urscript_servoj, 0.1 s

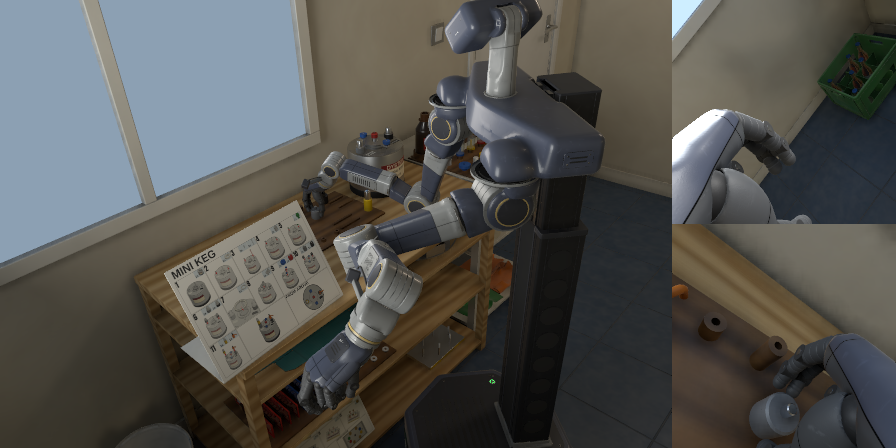R joints 50 26 -21 78 -6 -67 25, 486 -522 36, 0 0 -100, 61 -80 0, 45, tips 15 17 124, 24 77 125, 7 77 125, -10 40 66, -21 39 60. L joints 3 73 69 97 -39 -99 -65, 445 502 257, 0 0 -100, -95 -33 0, 45, tips 15 -17 124, 24 -76 126, 7 -77 125, -10 -40 66, -21 -40 60. Torso joints 601. Base. Camera 406 1125 979, 1 -85 -52, -100 4 -8
servoj([0.8797, 0.4508, -0.3750, 1.3532, -0.1027, -1.1772, 0.4404]) # right
rq_move(135) # right
set_thumb([0.015, 0.017, 0.124]) # right
set_index([0.024, 0.077, 0.125]) # right
set_middle([0.007, 0.077, 0.125]) # right
set_ring([-0.010, 0.040, 0.066]) # right
set_little([-0.021, 0.039, 0.060]) # right
servoj([0.0484, 1.2757, 1.2033, 1.6910, -0.6725, -1.7230, -1.1257]) # left
rq_move(137) # left
set_thumb([0.015, -0.017, 0.124]) # left
set_index([0.024, -0.076, 0.126]) # left
set_middle([0.007, -0.077, 0.125]) # left
set_ring([-0.010, -0.040, 0.066]) # left
set_little([-0.021, -0.040, 0.060]) # left
set_torso([0.601])
set_base([0.000, 0.000, 0.0000])

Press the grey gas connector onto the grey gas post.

servoj([0.8789, 0.4524, -0.3750, 1.3521, -0.1026, -1.1774, 0.4410]) # right
rq_move(159) # right
set_thumb([0.015, 0.022, 0.124]) # right
set_index([0.024, 0.072, 0.125]) # right
set_middle([0.007, 0.072, 0.125]) # right
set_ring([-0.010, 0.041, 0.066]) # right
set_ring([-0.010, -0.041, 0.065]) # left
set_base([0.000, 0.000, -0.0001])
